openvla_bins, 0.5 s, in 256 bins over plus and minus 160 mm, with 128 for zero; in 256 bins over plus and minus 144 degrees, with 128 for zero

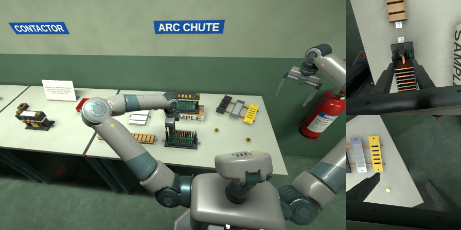R 647 -92 922, 6 68 73, 73 47 -49, 128. L -2 105 1019, 6 68 73, 13 -73 67, 50. Base. Camera 923, -6 -68 -73

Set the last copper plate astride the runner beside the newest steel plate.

128 128 128 128 128 128 255 129 128 128 128 128 128 130 128 128 128
